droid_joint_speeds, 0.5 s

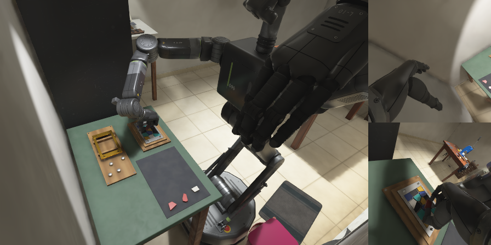R joints 93 28 -115 83 -66 100 28, 396 -205 44, -3 -1 -100, -92 -40 3, 11, tips 18 28 107, 17 65 108, 6 44 65, -10 41 58, -22 40 53. L joints -17 138 45 59 122 -87 6, 456 400 578, 0 0 -100, -100 0 0, 96, tips 15 12 123, 21 -106 124, 4 -106 125, -13 -107 122, -28 -104 102. Torso joints 339. Base. Camera 689 528 756, -43 -63 -65, -85 52 6

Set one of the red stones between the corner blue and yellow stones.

[-0.08, 0.32, 0.01, -0.09, 0.16, -0.15, 0.29, 1.00, 0.000, 0.000, 0.000, 0.000, 0.000, 0.000, 0.000, 0.000, 0.000, 0.000, 0.000, 0.000, 0.000, 0.000, 0.000, 0.00, 0.00, 0.00, -0.01, 0.00, 0.00, 0.00, 0.00, 0.000, 0.000, 0.000, 0.000, 0.000, 0.000, 0.000, 0.000, 0.000, 0.000, 0.000, 0.000, 0.000, 0.000, 0.000, 0.000, 0.000, 0.000, 0.000]
